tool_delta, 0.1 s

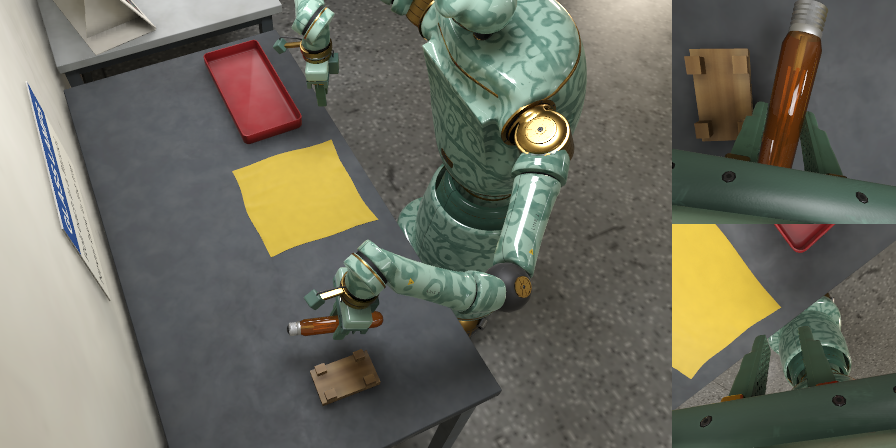R -28 1002 1054, 8 100 0, 5 -1 100, 30. L 7 1060 494, -26 96 -4, -13 0 99, 33. Base. Camera 1149, 0 82 57, 100 0 0

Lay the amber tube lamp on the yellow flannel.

R498499509502497523500 L499557500494499520495 B500500500
